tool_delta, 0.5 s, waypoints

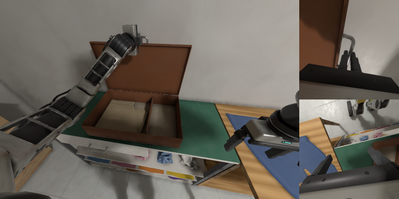R 311 328 125, 0 100 0, -98 0 17, 110. L -60 105 590, 20 3 98, 0 -100 3, 10. Base. Head 10 42. Camera 579, 0 67 74, 100 0 0

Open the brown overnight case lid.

R501499499 L500503515499500500498 B500500500 E502500
